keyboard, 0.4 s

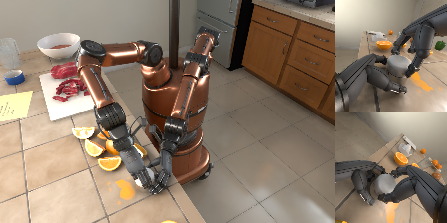R -78 639 460, 17 98 8, 42 0 -91, 55, tips 13 6 105, 20 74 105, 5 74 105, -9 36 47. L -68 676 466, -75 49 -45, -49 6 87, 72, tips 13 2 105, 20 -81 105, 5 -83 105, -9 -34 55. Camera 694, 0 63 77, 100 0 0

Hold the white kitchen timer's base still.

R> x15 L> a1 s1 x12 thumb 0 -6 0 index 0 5 0 middle 0 6 0
